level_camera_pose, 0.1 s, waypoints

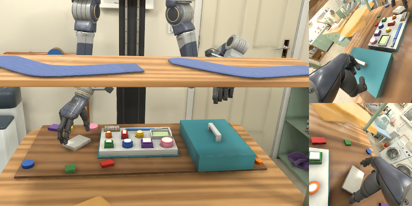R -264 493 953, -1 100 0, -52 0 -86, 96, tips 15 -12 123, 24 105 124, 6 106 125, -10 40 66, -22 39 60. L 259 390 1050, 0 100 0, 48 0 88, 11, tips 18 -28 107, 17 -66 108, 6 -44 74, -10 -40 66, -21 -39 60. Base. Camera 541, 1 35 93, 100 -4 0
R434623488499600500448500414096t500500500i500500500m500500500r500500500l500500500 L565597512500600500548500588011t500500500i500500500m500500500r500500500l500500500 B500500500

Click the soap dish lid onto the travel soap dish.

R434625488t500505500i500496500m500495500l501501499 L565597512500600500548500588012r500500499
